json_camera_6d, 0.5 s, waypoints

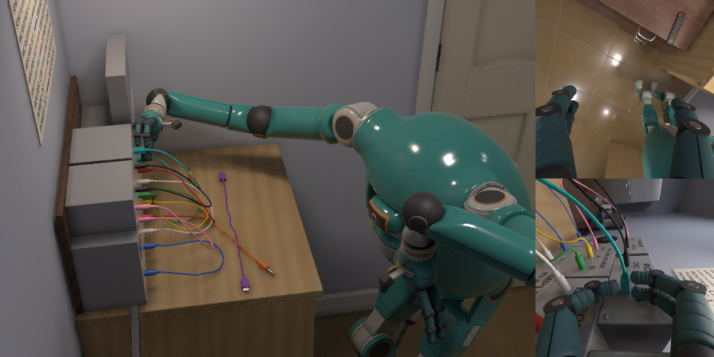R -324 -73 1953, -7 62 -78, -1 -78 -62, 14, tips 0 -16 129, 12 14 130, -12 15 131. L 269 250 1440, 1 81 58, -53 -49 69, 126, tips 0 75 145, 12 -74 147, -12 -74 147. Base. Camera 1305, -1 -81 -58
{"right": {"position": [-0.324, -0.073, 1.953], "rotation": [0.997, 0.037, -0.063, -0.010, -0.784, -0.621], "gripper": 0.014, "thumb": [0.000, -0.016, 0.129], "index": [0.012, 0.014, 0.130], "middle": [-0.012, 0.015, 0.131]}, "left": {"position": [0.269, 0.250, 1.440], "rotation": [-0.847, 0.316, -0.428, -0.532, -0.489, 0.691], "gripper": 0.126, "thumb": [0.000, 0.075, 0.145], "index": [0.012, -0.074, 0.147], "middle": [-0.012, -0.074, 0.147]}, "base": [0.000, 0.000, 0.000]}

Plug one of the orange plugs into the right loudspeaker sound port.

{"right": {"position": [-0.314, -0.098, 1.962], "rotation": [0.995, 0.099, 0.029, 0.066, -0.389, -0.919], "gripper": 0.027, "thumb": [0.000, -0.022, 0.129], "index": [0.012, 0.021, 0.131], "middle": [-0.012, 0.021, 0.131]}, "left": {"position": [0.269, 0.249, 1.440], "rotation": [-0.846, 0.316, -0.429, -0.532, -0.489, 0.691], "gripper": 0.126, "thumb": [0.000, 0.075, 0.145], "index": [0.012, -0.074, 0.147], "middle": [-0.012, -0.074, 0.147]}, "base": [0.000, 0.000, -0.001]}
